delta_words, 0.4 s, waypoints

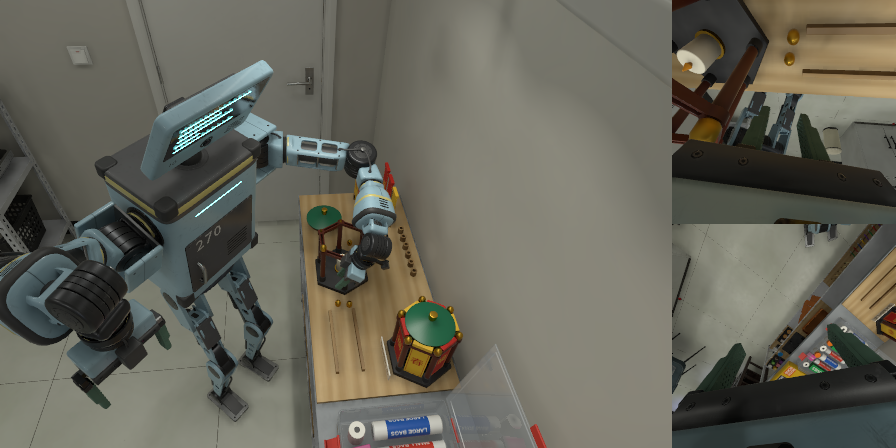R -297 680 316, 0 100 0, 55 0 83, 110. L 63 1108 827, -45 89 7, -13 2 -99, 37. Base. Camera 1273, 3 72 70, 100 -4 0

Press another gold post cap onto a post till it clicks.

R right 0 L right 38 down 93 away 3 cw 16 tipleft 3 B500500500
